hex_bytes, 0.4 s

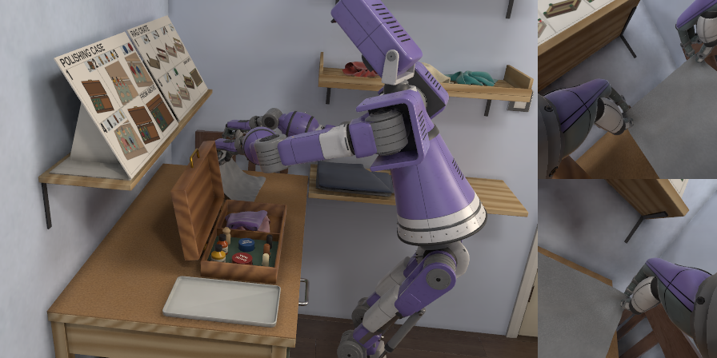R -131 696 1948, -41 90 15, -84 -44 32, 0, tips 15 40 123, 17 53 125, 6 45 63, -10 43 56. L -154 695 1735, -39 90 19, 80 44 -40, 0, tips 16 -43 122, 22 -52 124, 6 -45 63, -10 -43 55. Base. Camera 826, 2 39 92, 100 -5 0

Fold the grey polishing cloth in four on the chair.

7CE6A67FB86B81C7C3FFF80080080080080080080080080080080080082189E84E75C81180CFFF800800800800800800800800800800800800800800800
